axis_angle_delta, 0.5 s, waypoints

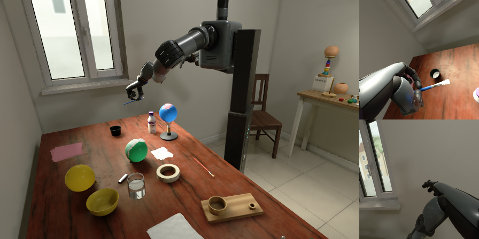R 534 -318 402, 67 48 -56, 72 -61 34, 96, tips 17 -36 107, 32 130 106, 6 131 107, -20 131 104. L 450 329 266, 0 8 -100, -96 -27 -2, 0, tips 16 -37 107, 24 -52 108, 6 -45 63, -14 -43 56. Base. Camera -357 1213 648, 45 -80 -40, -87 -49 -1

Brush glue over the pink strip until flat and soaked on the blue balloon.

right position: -0.1 0.0 0.0; rotation: 0.52 -0.58 0.62 0.1; thumb: 0.0 -0.1 -0.2; index: 0.0 0.0 0.0; middle: 0.0 0.0 0.0; ring: 0.0 0.1 0.0
left position: -5.9 -3.9 1.7; rotation: -0.02 0.93 -0.37 15.7; gripper: 0.0; thumb: 0.1 -0.3 -0.1; index: 0.0 0.5 -0.4; middle: 0.0 0.0 0.0; ring: 0.0 0.0 0.0
base: 0.0 0.0 0.0
